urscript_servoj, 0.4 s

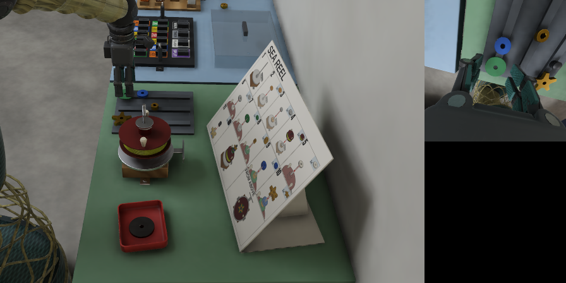R joints 142 -9 67 104 -38 -58 68, 448 309 52, 0 -1 -100, 30 -95 1, 58. Torso joints 416. Camera 926 -758 881, -15 73 -67, 97 25 6
servoj([2.4773, -0.1554, 1.1694, 1.8181, -0.6575, -1.0174, 1.1886])
rq_move(123)
set_torso([0.416])

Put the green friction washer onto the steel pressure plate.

servoj([2.4739, -0.1614, 1.1605, 1.8245, -0.6618, -1.0008, 1.1911])
